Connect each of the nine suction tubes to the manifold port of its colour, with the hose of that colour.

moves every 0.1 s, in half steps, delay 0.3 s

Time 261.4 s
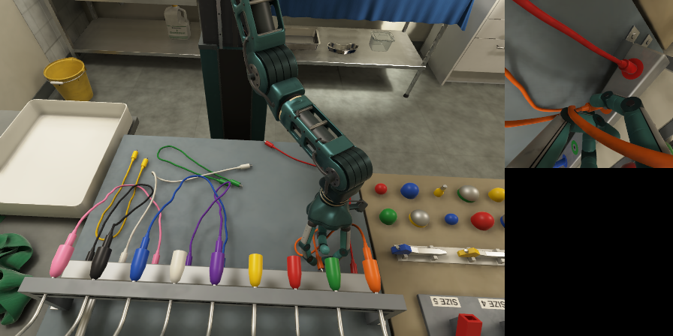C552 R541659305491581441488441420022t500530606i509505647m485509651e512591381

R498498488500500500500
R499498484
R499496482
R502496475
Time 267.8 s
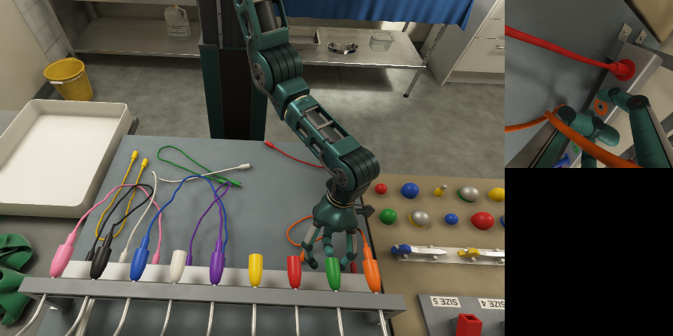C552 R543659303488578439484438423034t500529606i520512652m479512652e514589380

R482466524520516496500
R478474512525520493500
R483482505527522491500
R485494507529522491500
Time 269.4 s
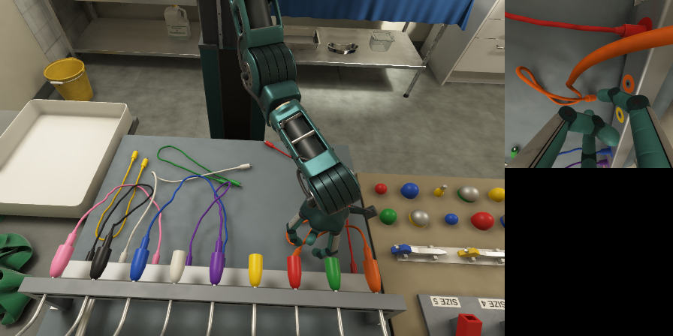C552 R536655313489598482448479417034t500529606i520512652m479512652e509583369

hold
hold
hold
hold
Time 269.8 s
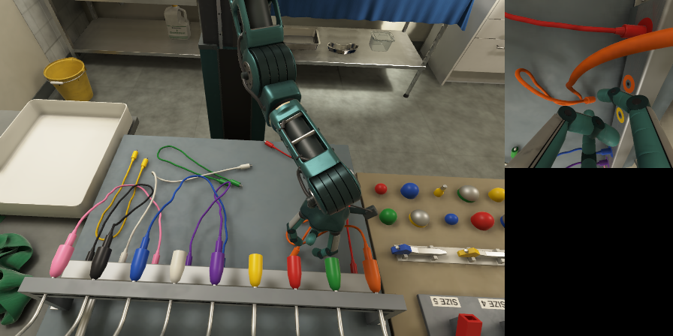C552 R536655313489598482448479417034t500529606i520512652m479512652e509583369

hold
hold
hold
hold
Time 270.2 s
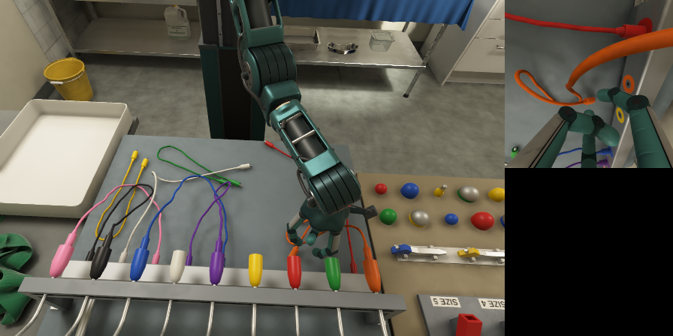C552 R536655313489598482448479417034t500529606i520512652m479512652e509583369

hold
hold
hold
hold
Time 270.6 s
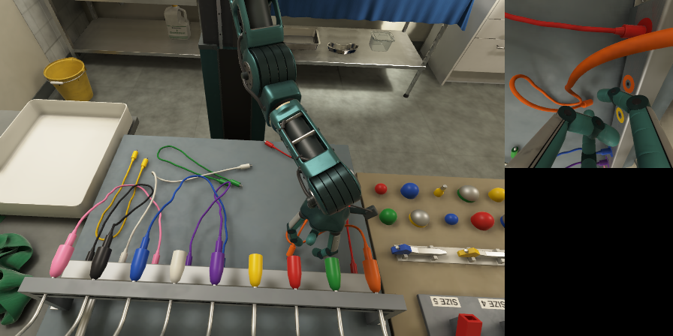C552 R536655313489598482448479417034t500529606i520512652m479512652e509583369

hold
hold
hold
hold
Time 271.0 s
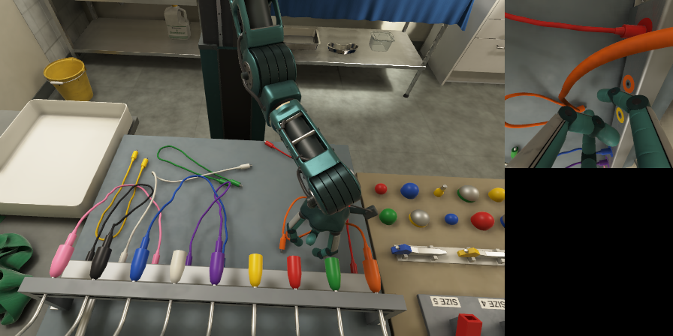C552 R536655313489598482448479417034t500529606i520512652m479512652e509583369

hold
hold
hold
R488486521496516503500
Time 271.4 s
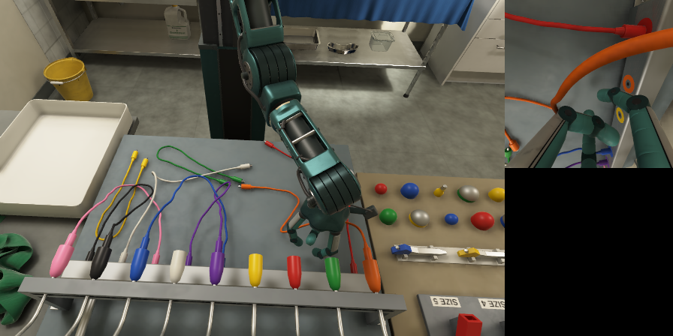C552 R536655313489598482448479417034t500529606i520512652m479512652e509583369

R471470544491536506500
R457468567490550510500
R448474581488560514500
R445484587489564516500
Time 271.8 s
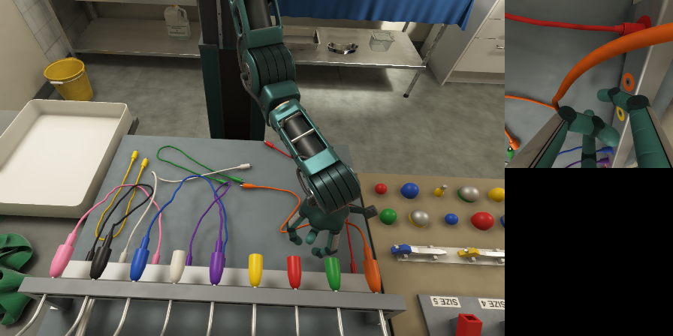C552 R535653314487597481444477420034t500529606i520512652m479512652e508586372

R443494586491564516500
R442500584493562518500
R440504584495562519500
R440508582498564521500
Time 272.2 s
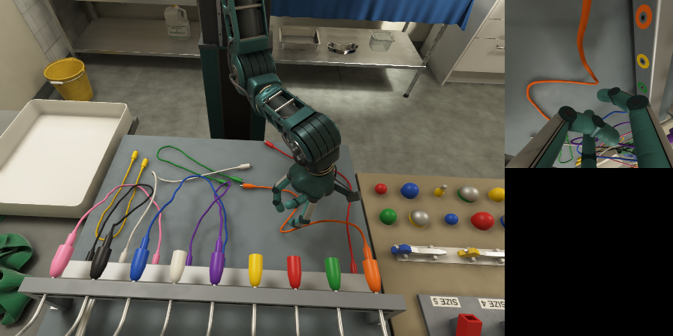C552 R524648331470594482420465452034t500529606i520512652m479512652e501599392

R441516578500560520500
R456534559501546514500
R472548538500528510500
R487536519501514506500
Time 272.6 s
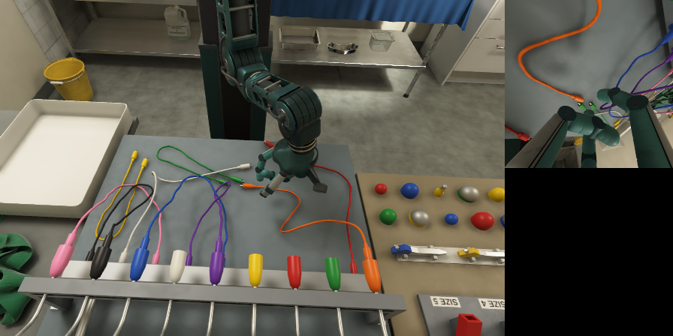C552 R510648349452588497412452494034t500529606i520512652m479512652e495604408

hold
R500502500
hold
R500502500500498500500
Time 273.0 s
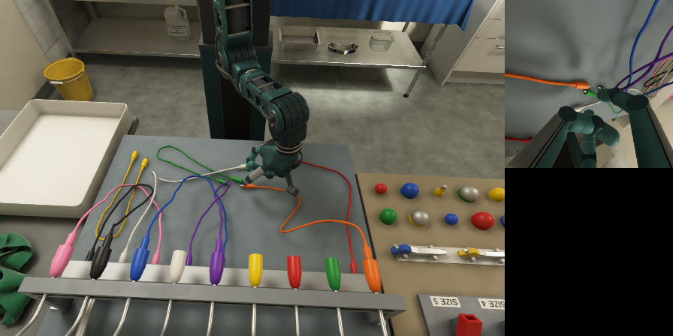C552 R503656359446584510418445515034t500529606i520512652m479512652e491605415

R504510499500492502500
R508522501500484502500
R510540500501482504500
R509552502501482504500
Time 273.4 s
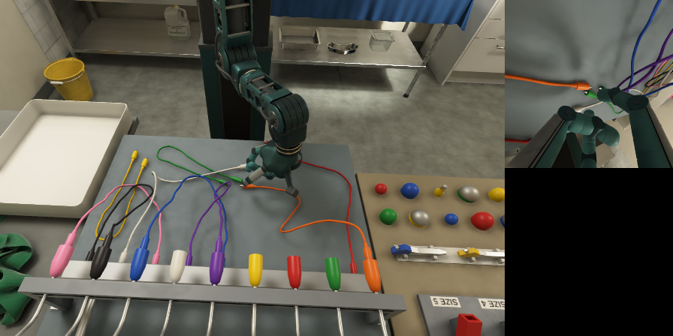C552 R503656359446584509418445514034t500529606i520512652m479512652e491605415

R506540501
R502524500500496500500
hold
R500502500
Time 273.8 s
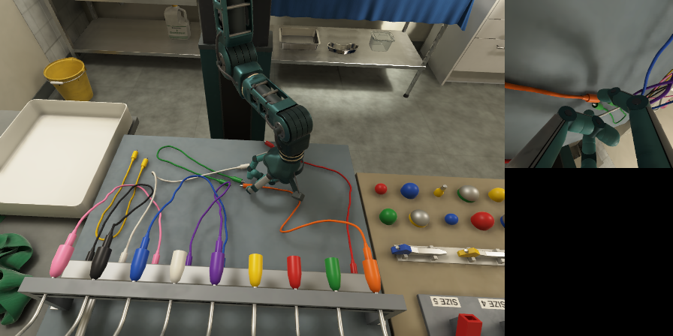C552 R505665359443582503418443503034t500529606i520512652m479512652e492605416

hold
hold
hold
hold
hold
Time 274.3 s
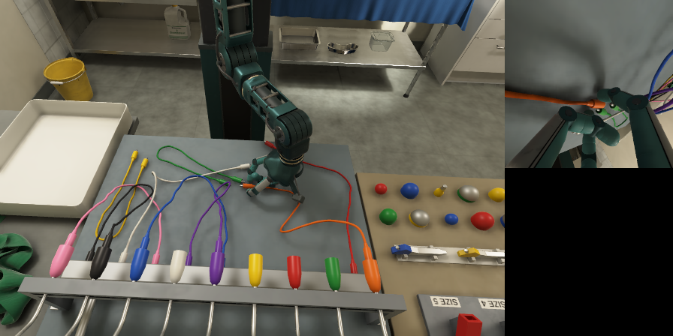C552 R505667359443582502418443503034t500529606i520512652m479512652e492605416

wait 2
Ri484491496m515491497
Ri479488489m521488490
Ri478487486m521488488
Ri479488485m521488485
Ri479488484m521488484
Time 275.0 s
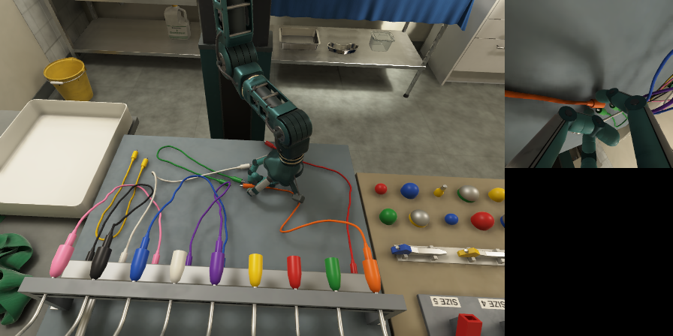C552 R505667359443582502418443503025t500529606i515508651m486508651e492605416

R500500500
hold
hold
hold
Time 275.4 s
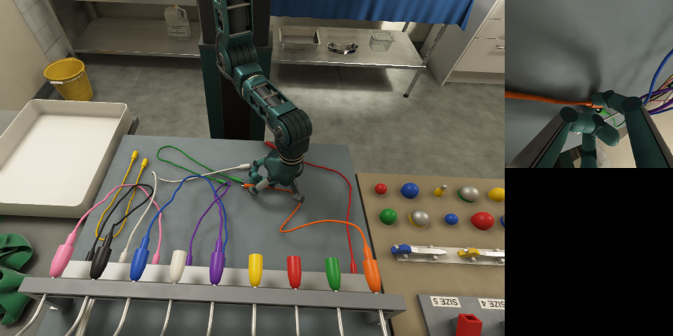C552 R505667359443582502418443503021t500529606i512507649m489507649e492605416

R502476502500496500500
R508452501500488500500
R521448492500468500500
R534452484500448500500
R542462476500438500500
R543474470500438500500
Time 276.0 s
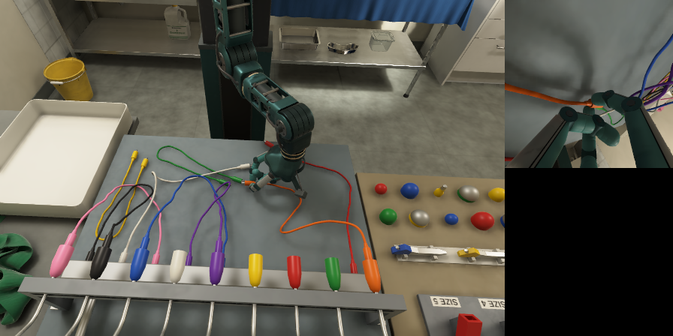C552 R506662359443582500418443499021t500529606i512507649m489507649e492605416

R543482466500438500500
R542486462500438500500
R542492454500436500500
R543498445500436500500
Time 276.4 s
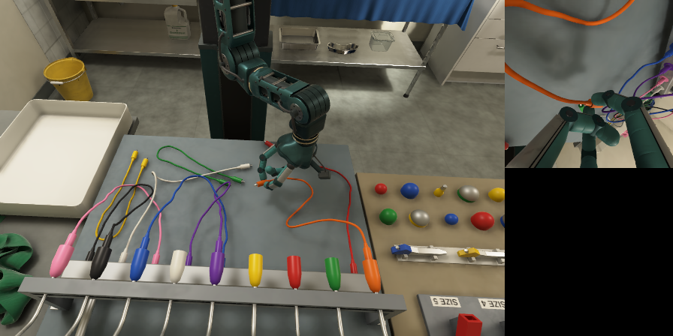C552 R514654353448582475426443465021t500529606i512507649m489507649e493605415

R543504437500436500500
R546508429500438500500
R548514418502438500500
R548518410502442500500
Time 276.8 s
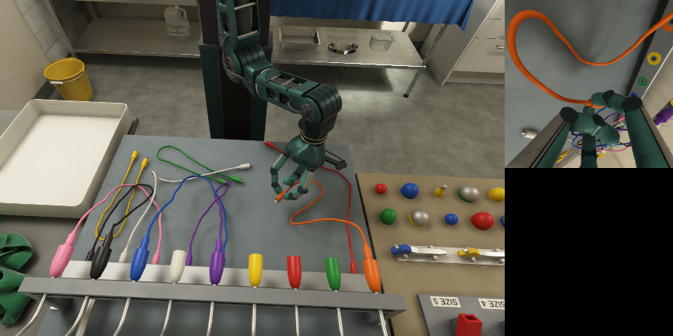C552 R524652343466582454451443435021t500529606i512507649m489507649e497604410

R545518402502454500500
R537516402502468500500
R521512427502484500500
R505508458504496499500
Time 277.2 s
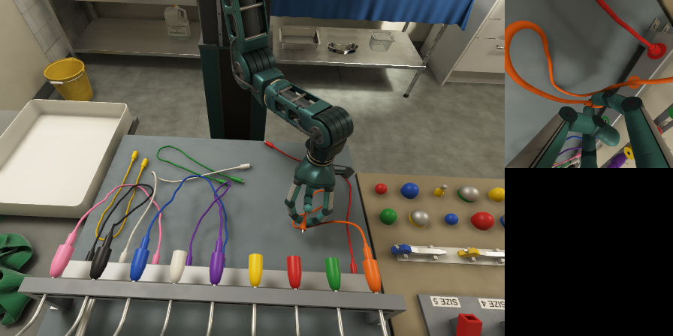C552 R535655325489582444485443419021t500529606i512507649m489507649e503600398

R497502484
R497498496500500498500
hold
hold
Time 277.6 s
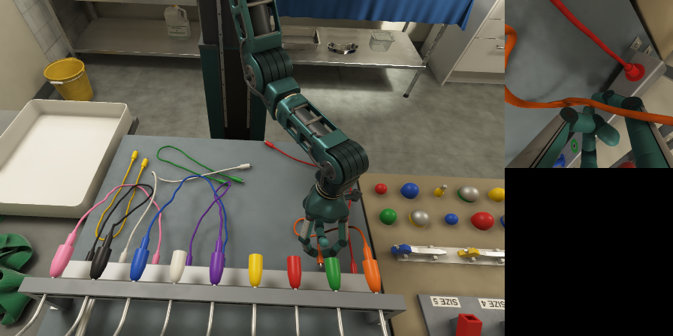C552 R541658309497584445497445416021t500529606i512507649m489507649e510592383

R502502498500500512500
R503502495500500522500
R503500495501500516500
hold
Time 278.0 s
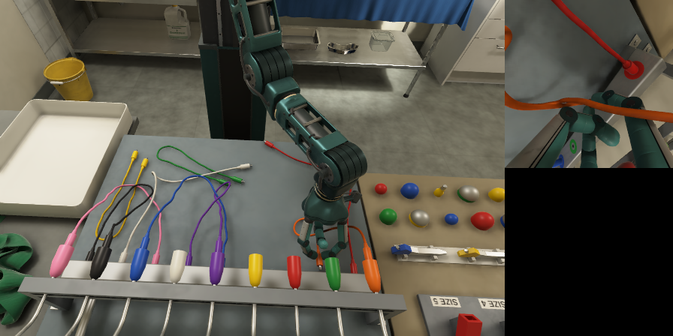C552 R540657308498584445497445416021t500529606i512507649m489507649e510592383

hold
hold
hold
hold
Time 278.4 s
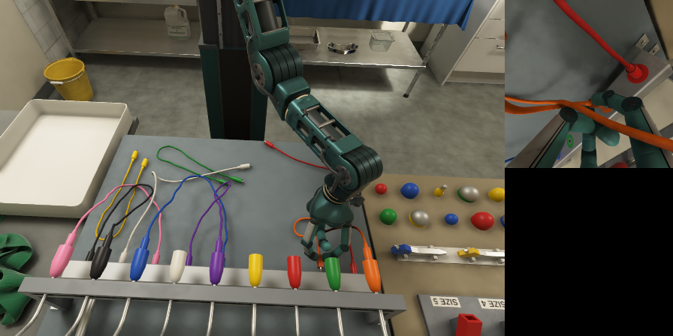C552 R541658307489583446503446416021t500529606i512507649m489507649e514589380

R501500496500500498500
R501500494
R498500490498500498500
R498500488
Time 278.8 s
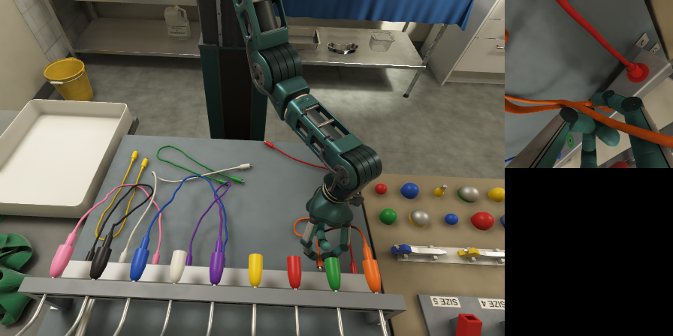C552 R540658307490583446503446416021t500529606i512507649m489507649e513589380

R499498486
R501496484
R502496479
R502498477
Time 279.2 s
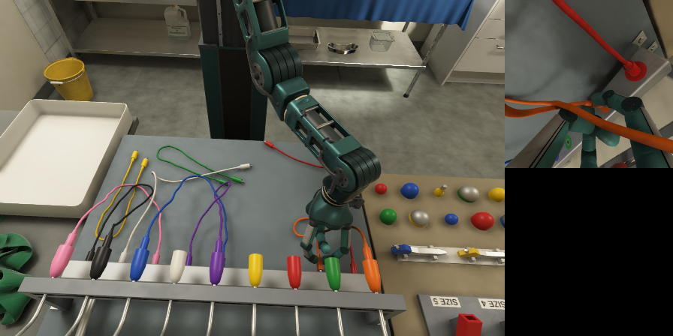C552 R540658306490583445502445416021t500529606i512507649m489507649e513589379

R498500480
R497500482
R498498488
R501498494
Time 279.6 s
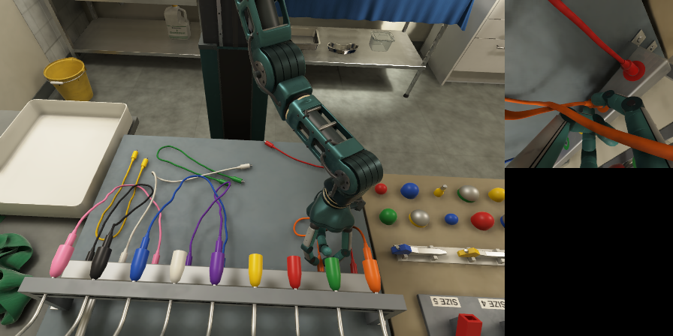C552 R540658305490583446502446416021t500529606i512507649m489507649e514587376

R499500496
hold
hold
hold
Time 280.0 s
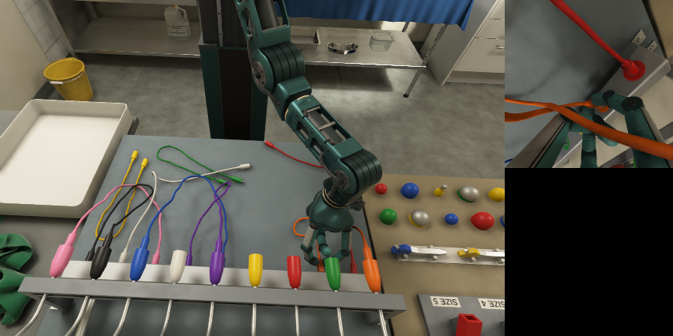C552 R540658305491583445502445416021t500529606i511507649m488507649e514587377

Ri496498496m504498495
Ri511506498m489506498
Rt500500499
Ri511506497m489506497
